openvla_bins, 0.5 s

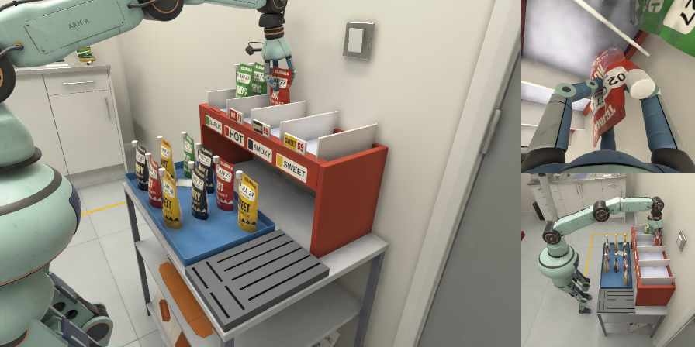R 62 -285 1063, 14 83 54, 79 -42 45, 18, tips 0 -16 147, 14 8 146, -17 9 146. Base. Camera 571, 2 -90 -44

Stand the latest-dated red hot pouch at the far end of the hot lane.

128 132 130 128 128 128 4 128 127 128 129 128 128 127 129 128 128 128 128
